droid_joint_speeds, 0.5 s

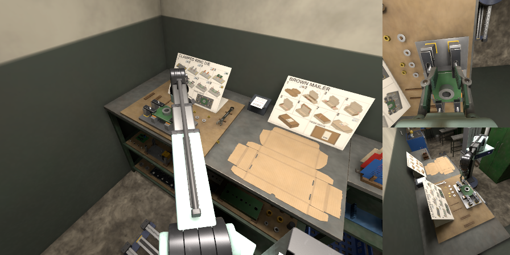R joints 49 97 111 108 0 -97 -45, 495 -506 148, 0 0 -100, 7 100 0, 38. Torso joints 658. Base. Camera 1 103 792, 41 -59 -70, -83 -56 0

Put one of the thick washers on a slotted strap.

[0.21, -0.09, 0.064, 0.064, 0.01, 0.10, 0.01, 0.60, 0.000, 0.000, 0.000, 0.000]
